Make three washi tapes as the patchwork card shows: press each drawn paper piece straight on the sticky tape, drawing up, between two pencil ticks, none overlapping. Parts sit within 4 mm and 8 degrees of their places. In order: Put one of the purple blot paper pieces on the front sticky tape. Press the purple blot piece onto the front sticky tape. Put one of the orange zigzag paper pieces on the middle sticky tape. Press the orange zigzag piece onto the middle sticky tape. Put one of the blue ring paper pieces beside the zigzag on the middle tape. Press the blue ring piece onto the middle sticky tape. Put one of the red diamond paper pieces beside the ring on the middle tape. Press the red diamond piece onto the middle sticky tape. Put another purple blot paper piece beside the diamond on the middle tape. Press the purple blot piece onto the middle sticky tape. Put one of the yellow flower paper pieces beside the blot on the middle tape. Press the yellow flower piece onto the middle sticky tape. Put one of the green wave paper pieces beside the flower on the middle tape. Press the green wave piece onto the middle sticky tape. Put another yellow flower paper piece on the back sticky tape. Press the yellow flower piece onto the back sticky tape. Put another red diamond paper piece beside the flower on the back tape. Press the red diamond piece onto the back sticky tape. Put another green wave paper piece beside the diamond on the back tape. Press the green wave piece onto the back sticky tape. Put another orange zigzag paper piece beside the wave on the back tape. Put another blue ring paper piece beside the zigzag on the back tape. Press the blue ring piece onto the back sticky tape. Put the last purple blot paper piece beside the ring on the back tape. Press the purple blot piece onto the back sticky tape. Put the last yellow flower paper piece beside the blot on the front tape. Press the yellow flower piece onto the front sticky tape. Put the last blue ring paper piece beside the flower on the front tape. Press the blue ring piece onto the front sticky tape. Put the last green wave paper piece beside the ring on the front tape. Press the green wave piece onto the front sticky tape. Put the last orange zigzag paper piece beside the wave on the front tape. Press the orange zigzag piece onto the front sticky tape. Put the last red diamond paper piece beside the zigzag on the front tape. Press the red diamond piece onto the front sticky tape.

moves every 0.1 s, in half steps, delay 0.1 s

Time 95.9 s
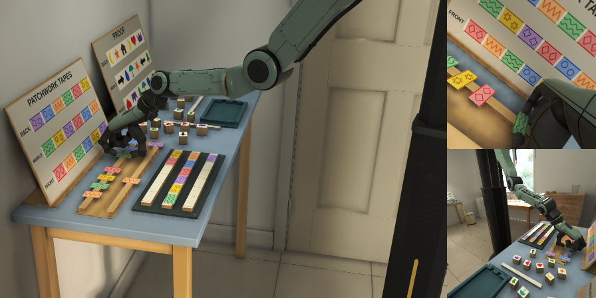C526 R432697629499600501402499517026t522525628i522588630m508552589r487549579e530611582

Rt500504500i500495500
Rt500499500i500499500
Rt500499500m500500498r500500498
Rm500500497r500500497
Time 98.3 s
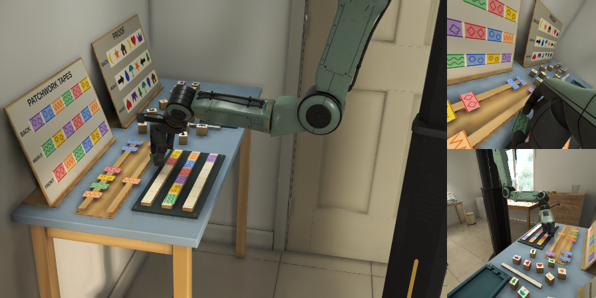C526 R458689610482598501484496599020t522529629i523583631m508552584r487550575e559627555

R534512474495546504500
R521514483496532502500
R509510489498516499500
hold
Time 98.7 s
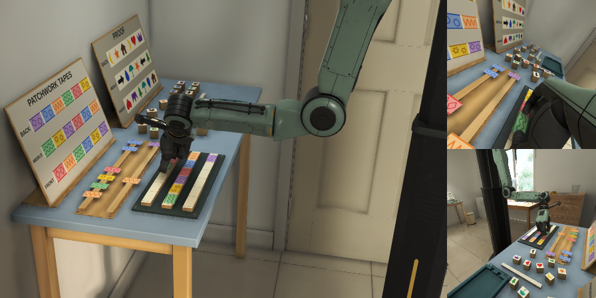C526 R465692604478597505519499598020t522529629i523583631m508552584r487550575e560627553

R500500500
hold
hold
R497506501497496493500
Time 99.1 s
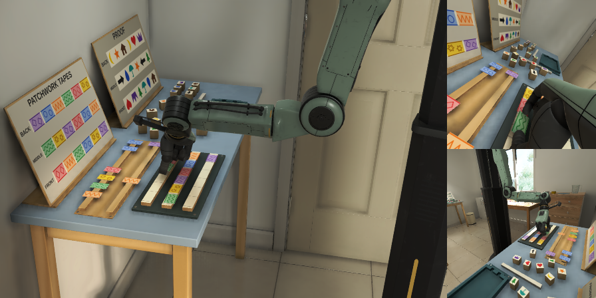C526 R466692604479598505521499598020t522529629i523583631m508552584r487550575e559627553

R494512501498494489500
R496512502498496492500
R498508499
hold
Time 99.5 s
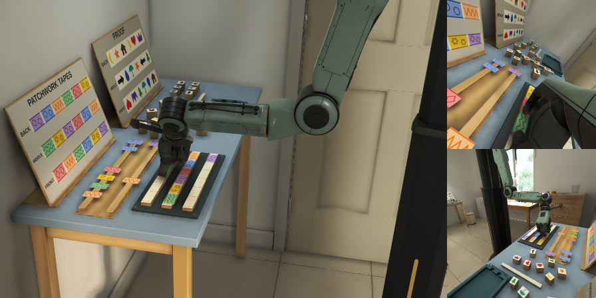C526 R465694604484599504518499598020t522529629i523583630m508552584r487550575e556627554

hold
R500502500
hold
hold
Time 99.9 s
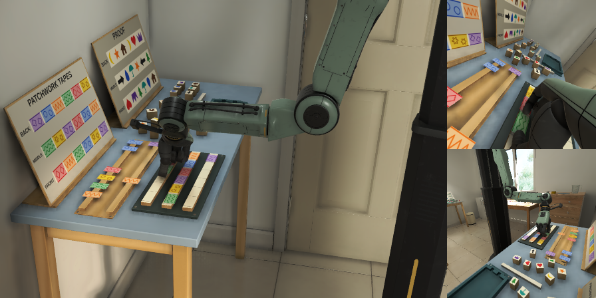C526 R465694604484599504518499598020t522529629i523584630m508552584r487550575e556627554

Rt501500500i500499500m500500501r500499501
Rt500498500i500502500m500500504r500499503
Rt500496500i500504500m500500506r500499505
Ri500505500
hold
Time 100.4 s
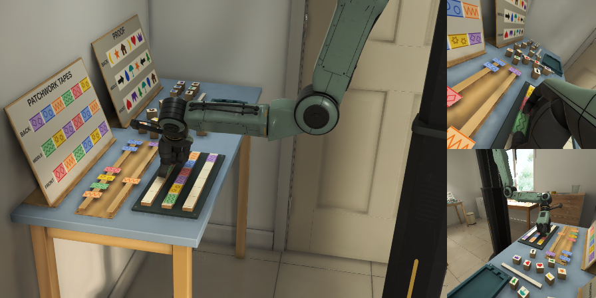C526 R465695604484599503518499598024t522526628i523586630m508552588r487548578e556627554

R500498500t500499500i499502500
R500492500503500499500
R500486500504500498500
hold
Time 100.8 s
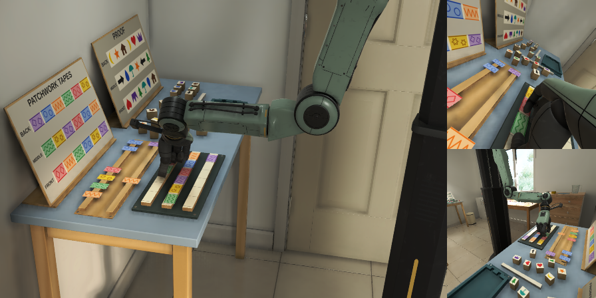C526 R465694604484599504518499598027t522524628i522588630m508552590r487548580e556627554

Ri500499500
hold
hold
R504500531503500492500
R506500557505502484500
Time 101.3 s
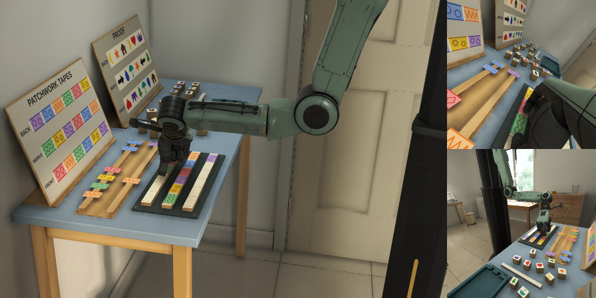C526 R465693605486599505518497598026t522524628i522588630m508552590r487548580e556626554

R503502543
R500506514
R502510501
R501510498
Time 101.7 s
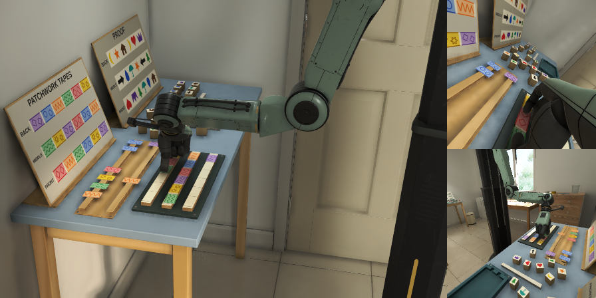C526 R466694612492599507519494598026t522524628i522588630m508552590r487548580e552625556

hold
R500506500
hold
Rt500499501
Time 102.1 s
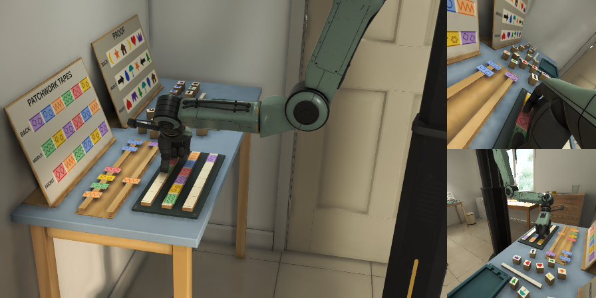C526 R466694612492599507519494598026t522525628i522588630m508552590r487548580e551625556

R501502498501498498500t500499502
R494488494501486498500
R484474487501472498500
R474472478501452496500
